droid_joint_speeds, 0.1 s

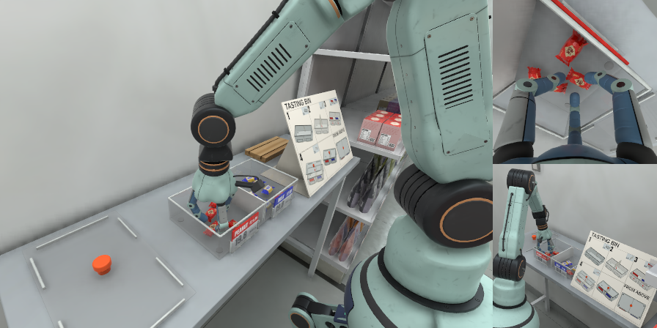R joints -24 10 121 -19 40 -47, 358 128 41, 6 -12 -99, 8 99 -12, 35, tips 0 -25 147, 22 13 147, -22 13 147. Torso joints 151. Base. Camera 104 464 413, 42 -78 -47, -85 -52 8

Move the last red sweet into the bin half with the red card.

[0.01, -0.37, -0.14, 0.19, 0.46, -0.08, 0.74, 0.000, 0.000, 0.000, 0.000, 0.000, 0.000, 0.000, 0.000, 0.000, 0.000, 0.000, 0.000, 0.00]
